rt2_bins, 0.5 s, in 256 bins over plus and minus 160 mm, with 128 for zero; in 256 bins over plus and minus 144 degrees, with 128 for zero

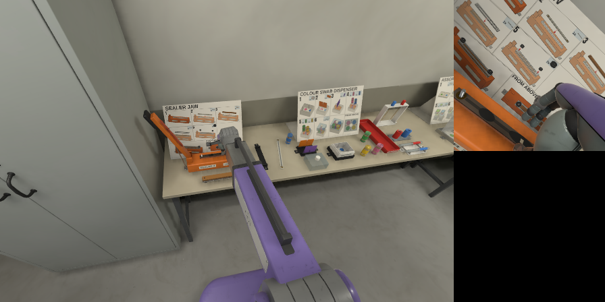R 740 59 111, 0 0 -100, 100 0 0, 33, tips 15 23 122, 24 71 123, 6 71 123, -9 31 79, -18 32 70. Base. Head -10 47. Camera 35 157 867, 67 -12 -73, -17 -98 0

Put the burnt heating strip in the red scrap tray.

0 128 128 113 128 128 128 167 128 129 128 128 128 128 128 128 128 128 128 128 128 128 128 128 128 128 128 128
